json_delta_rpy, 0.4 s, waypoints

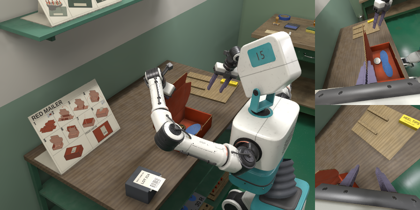R 419 -327 145, 38 -1 -93, -75 -59 -30, 63. L 504 48 262, 16 -64 -75, -98 -4 -18, 2. Base. Camera -224 1209 1106, 47 -69 -55, -83 -56 0

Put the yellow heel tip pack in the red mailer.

{"right": {"position": {"x": 7.5, "y": -78.2, "z": -2.6}, "rotation": {"roll": 8.9, "pitch": 7.6, "yaw": -29.2}}, "left": {"position": {"x": -8.0, "y": 1.4, "z": -14.7}, "rotation": {"roll": 1.4, "pitch": -26.9, "yaw": -0.1}, "grip": 0.00}, "base": {"forward": -0.1, "left": 0.0, "turn_left": 0.0}}
